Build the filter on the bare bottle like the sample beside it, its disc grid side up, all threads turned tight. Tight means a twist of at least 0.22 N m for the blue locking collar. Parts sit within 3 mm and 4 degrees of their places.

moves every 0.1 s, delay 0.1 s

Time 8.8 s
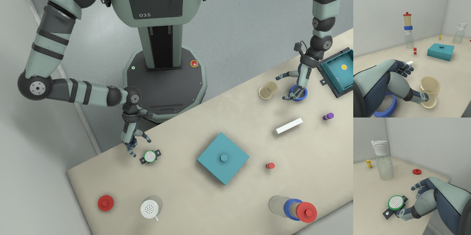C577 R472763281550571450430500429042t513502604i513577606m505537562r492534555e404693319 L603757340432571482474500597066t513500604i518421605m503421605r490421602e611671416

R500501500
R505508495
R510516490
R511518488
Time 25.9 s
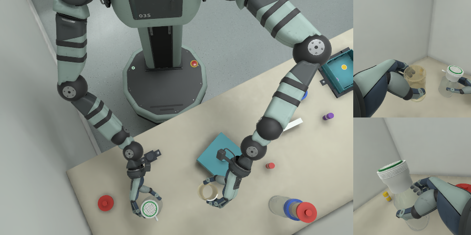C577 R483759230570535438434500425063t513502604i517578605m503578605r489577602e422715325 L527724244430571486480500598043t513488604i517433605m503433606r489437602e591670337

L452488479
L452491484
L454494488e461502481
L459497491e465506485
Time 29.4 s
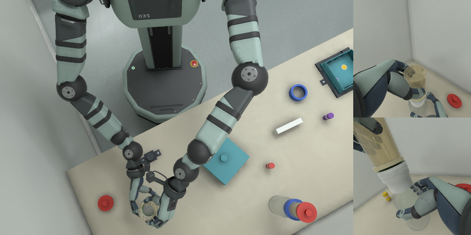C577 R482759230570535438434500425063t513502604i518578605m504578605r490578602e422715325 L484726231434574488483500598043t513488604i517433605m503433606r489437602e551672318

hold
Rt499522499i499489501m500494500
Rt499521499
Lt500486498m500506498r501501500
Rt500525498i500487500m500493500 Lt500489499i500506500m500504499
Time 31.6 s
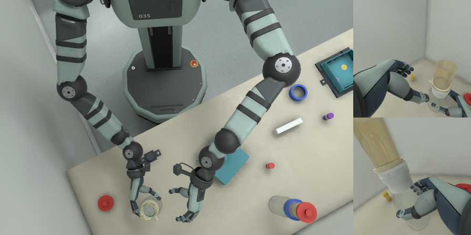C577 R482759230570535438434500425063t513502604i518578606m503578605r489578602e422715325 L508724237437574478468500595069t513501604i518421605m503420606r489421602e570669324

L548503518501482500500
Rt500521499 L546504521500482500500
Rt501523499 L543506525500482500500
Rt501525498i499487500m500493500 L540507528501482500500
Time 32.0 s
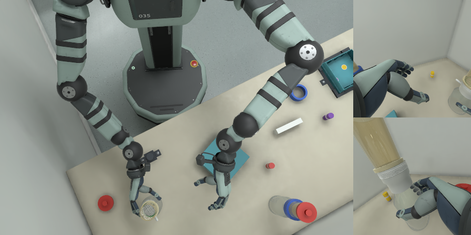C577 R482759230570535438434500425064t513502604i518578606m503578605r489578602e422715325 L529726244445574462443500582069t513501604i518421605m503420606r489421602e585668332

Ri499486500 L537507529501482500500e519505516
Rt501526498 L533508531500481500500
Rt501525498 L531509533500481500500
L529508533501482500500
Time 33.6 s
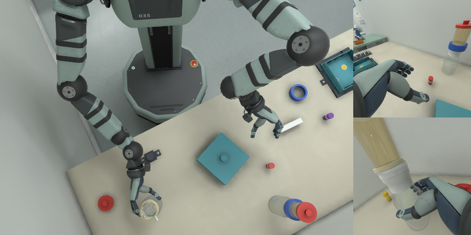C577 R482759230570535438434500425064t513502604i518578605m503578605r489577602e422715325 L581739294503576435400499494069t513501604i518421605m503420606r489421602e580652331

Rm500495500 L525510536501481500500e476495489
Rm500494500 L523510537501481500500e475498489
Rt500522499i499488500 L522510539501481500500e477501490
Rt501523499 L521511540501481500500e477504490
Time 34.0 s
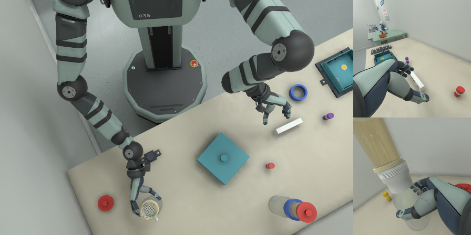C577 R482759230570535438434500425064t513502604i518578606m503578605r489577602e422715325 L593743310521576439406499467069t513501604i518421605m503420606r489421602e569649327

L521511542500481500500e484509492
L521511543500482500500e499512496
L521512544501482500500e514515501
L522512545501481500500e520516504
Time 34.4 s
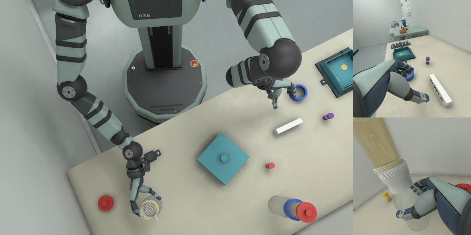C577 R482759230570535438434500425064t513501604i518577606m503578605r489577602e422715325 L603748328537576447418500442069t513501604i518421605m503420606r489421602e564653323

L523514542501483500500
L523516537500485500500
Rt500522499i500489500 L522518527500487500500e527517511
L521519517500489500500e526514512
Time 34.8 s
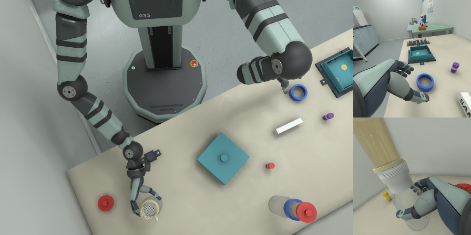C577 R482759230570535438434500425064t513501604i518577606m503578605r489577602e422715325 L614755345549576458435500424069t513501604i518421605m503420606r489421602e573660326

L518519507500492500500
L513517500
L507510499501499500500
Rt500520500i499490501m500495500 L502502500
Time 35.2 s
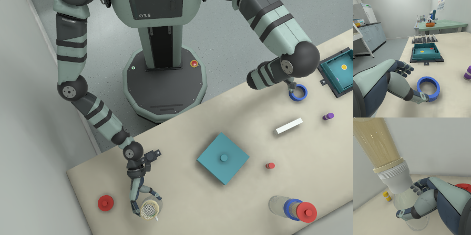C577 R483759230570535438434500425064t513501604i518577605m503578605r489577602e422715325 L621763348553576463443500418069t513501604i518421605m503420606r489421602e581666329

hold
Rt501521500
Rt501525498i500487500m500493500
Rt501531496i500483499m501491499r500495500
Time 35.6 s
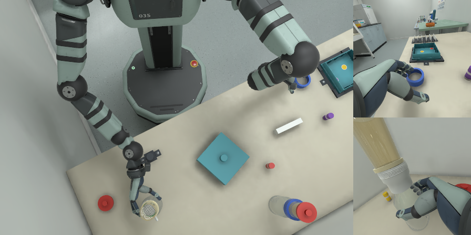C577 R482759230570535438434500425064t513502605i518578606m503578605r489577602e422715325 L621763348553577464443501418069t513501604i518421605m503420606r489421602e581667330

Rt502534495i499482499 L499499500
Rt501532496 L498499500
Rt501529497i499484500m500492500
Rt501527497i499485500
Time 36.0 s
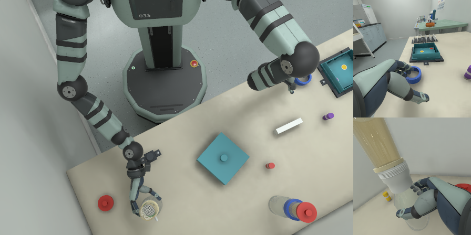C577 R482759230570535438434500425063t513502605i518577605m504578605r489578602e422715325 L621763348553577464443501418069t513501604i518421605m503420606r489421602e581667329

Rt501526498i499486501m500493500
Rt501525498
Rt501524498i500487500 L501500505t499503500i500497500m500497500r500496500
Rt501527498i500485500 L506502516t499506500i500493500m500494500r500493500
L511506526t500507499i500496500m500493499r500493500
L515509527499499500500i500496499r501495500
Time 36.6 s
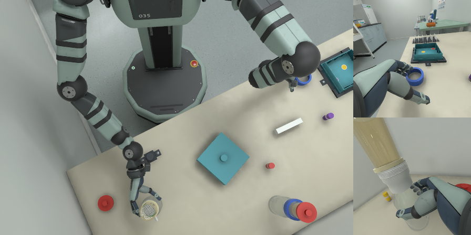C577 R482759230570535438434500425063t513502605i518578606m503578605r489577602e422715325 L623764352553577464443501418078t512506604i518415605m503416606r489415602e582668330

L517512522m500497500
L516514513r500499500
L513514506i500499500
L509512500
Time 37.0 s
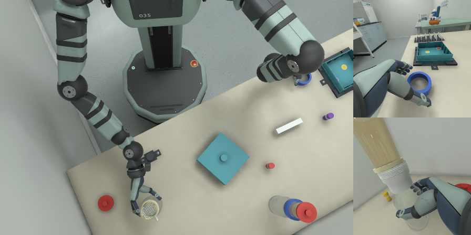C577 R483759230570535438434500425063t513502605i518577606m503578605r489577602e422715325 L630770360553576464444500417081t513509604i518413605m503412605r490412602e588674334

L506509498
L502504499
hold
hold
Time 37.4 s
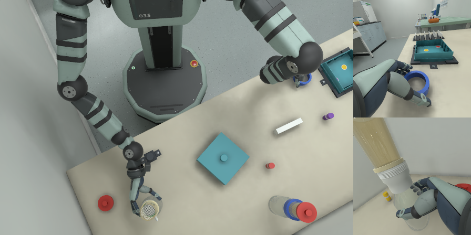C577 R483759230570535438434500425063t513502605i518577606m503578605r489577602e422715325 L633773359553576464444500417081t513509604i518412605m503412605r489412602e589677335

L498498500500501500500t500496501i500502501
L497498500500502500500t500492501i500505501m500504500r500504500
L497498500500502500500t500489501i500508501m500508500r500507500
Lt500489500i500509500m500510500r500510500
Lt500496500m500511500r500511500
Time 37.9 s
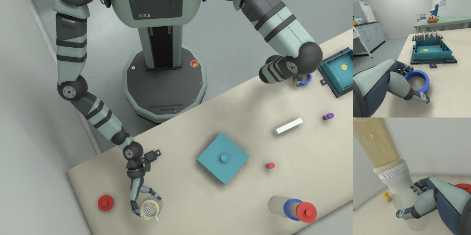C577 R483759230570535438434500425063t513502605i518577606m503578605r489577602e422715325 L632773359552577463442500419071t513501605i518420607m503416605r489416602e588677335

L499499501i500501498m500505500r500504500
Lt500498500i500491499m500499500r500503500
Lt500482500i500502501m500502500
Lt501469496i500513501m500507499
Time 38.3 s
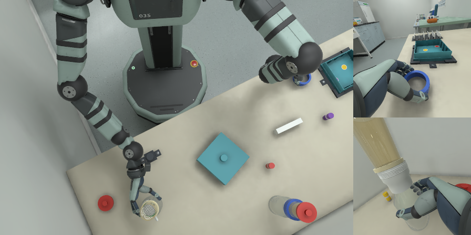C577 R483759230570535438434500425063t513502605i518577606m503578605r489577602e422715325 L632773359552577463442500419065t513499604i518420606m503423605r489424602e588677335

Lt502463492i499522500m500513499
Lm501515498r501506500
L499497500m501516498
L497486498499499500500t501468493
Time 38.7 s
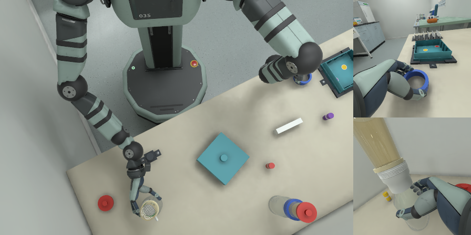C577 R483759230570535438434500425063t513502605i518577606m503578605r489577602e422715325 L632773359552577463442500419059t514492605i517421606m503421605r489425602e588677335

L495474494t500472495i500515500m500513499r500505500
L489467485500505499500t499477496i500511500m500509499r500504500
L482466475500511499500t499482498i500508501m501507500
L477470466500514500500t499485499i500506501m501506500r500503500
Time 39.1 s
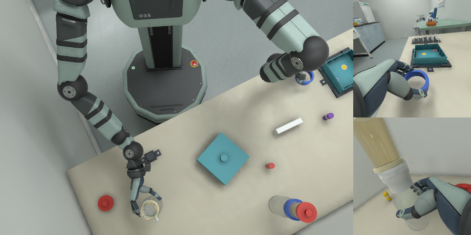C577 R483759230570535438434500425063t513502605i518578606m503578605r489577602e422715325 L630764355551576461440500420059t514493605i517422606m503422605r489426602e587668334

L474475461500515500500t498487499i500505501m501508500r500502500
L473479459500516499500t499485498i500506500
L472480458500516499500t500476496i500511500m500511499r501504500
L471480459500517500500t501467494i500516500m500513499r501505500
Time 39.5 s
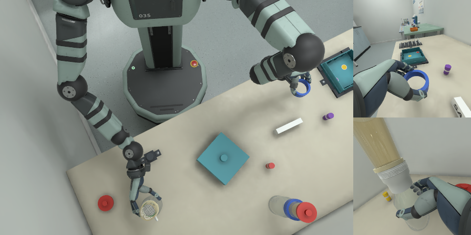C577 R482759230570535438434500425063t513502605i518577606m503578605r489577602e422715325 L619753338542576451424500435060t513494605i518422606m503422605r489426602e578657329

L470480460500518500500t501468494
L468481461500518500500t501469494m501514499
L465481463499518500500t500471495i499514500m501513499
L463481466499519499500t500473496i499513500m500512499r500504500
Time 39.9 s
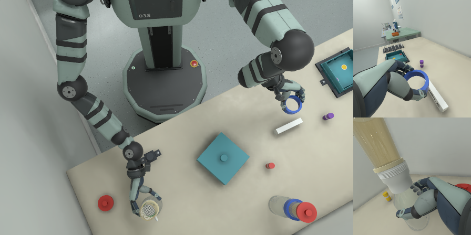C577 R482759230570535438434500425063t513502605i518577606m503578605r489577602e422715325 L606745320527577442410500457059t513493605i518422606m503422605r490426602e567647327

L461481468500519499500t500477497i499511500m500511499e482482501
L459481470500519500500t500480497i500508500m500509499r500503500
L459482471500519500500t499482498i500507500
L459483472500519500500
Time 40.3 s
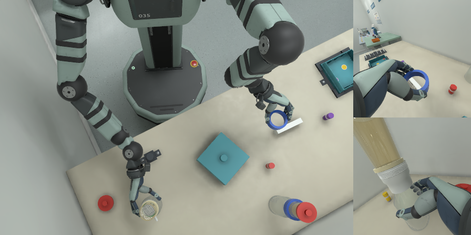C577 R482759230570535438434500425063t513502605i518577606m503578605r489577602e422715325 L589737304510576436401500485059t513494605i517422606m503422605r489426602e559639327

L459482472499520500500i500507501
L459482472499520500500t499482499
L459482472500519500500
L459482471500519500500t500479498i500509501
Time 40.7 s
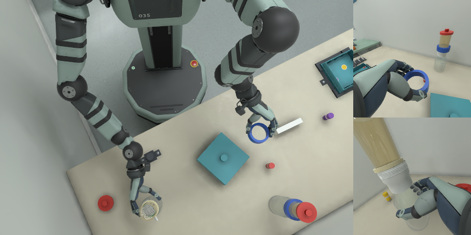C577 R482759230570535438434500425063t513502605i518577606m503578605r489577602e422715325 L570730292491576436401501514060t513494604i518422606m503422605r489426602e553631330

L459482471500519500500t501474496i500511500m501511499
L459481472500519500500t501470494i500514500m501512499r501504500
L457481472500519500500t501469494i499515500m501513499
L455483475499519500500i499514500
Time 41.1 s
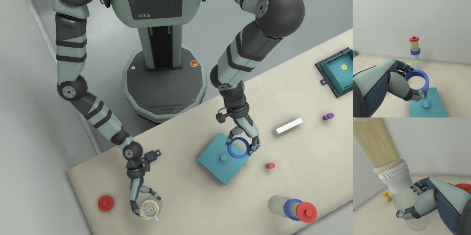C577 R482759230570535438434500425063t513502605i518577606m503578605r489577602e422715325 L552722279474577441409500541059t513494605i518423606m503422605r489426602e554624335

L453484479499519500500t501472495i499513500m500512499
L450484484500519500500t501475496i500511500m500511499
L449485487500518500500t500479498i500509501m500508500r500503500
L448487491500517500500t500483499i500507501m500507500
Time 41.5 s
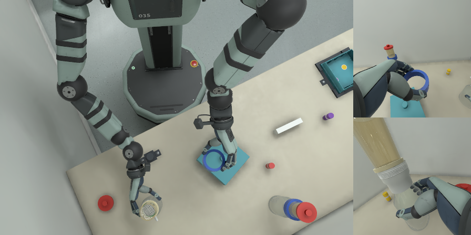C577 R482759230570535438434500425063t513502605i518577606m503578605r489577602e422715325 L531715269458576451424500565059t513494605i518423606m503422605r490426602e553621338

L447488493500516500500t499486499i500506501m500506500r500502500
L449490493500515500500i500505500m500508499
L452493492500514500500t500479497i499509500m501510499r500503500
L458496492500512500500t501471495i499514500m501512499r500504500
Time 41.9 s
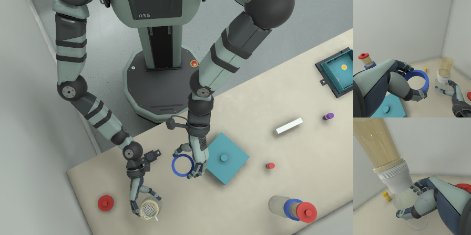C577 R482759230570535438434500425063t513502605i518577606m503578605r489577602e422715325 L508710265448577463442500582060t513494605i518422606m503422605r489426602e547621337

L465498492500509500500
L471500492500506500500t501473496m500512499
L478501493499503500500t500474496i500512500
L488501497t500476497i500511501m500511499
